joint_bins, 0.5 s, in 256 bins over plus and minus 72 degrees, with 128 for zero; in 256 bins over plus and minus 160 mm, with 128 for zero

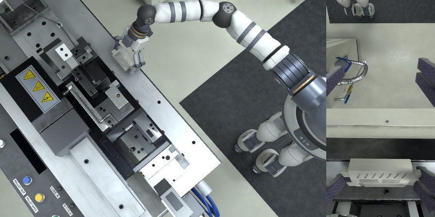R joints 164 88 32 60 -75 -69 -32, 384 -664 17, 57 1 -82, -1 100 0, 115. L joints 159 38 61 88 -45 -105 43, 329 221 219, 0 0 -100, 0 100 0, 120. Torso joints 442. Camera 564 -190 1206, -14 -19 -97, -77 64 -1

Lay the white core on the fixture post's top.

132 128 131 130 124 123 131 191 128 128 128 128 128 128 128 255 128
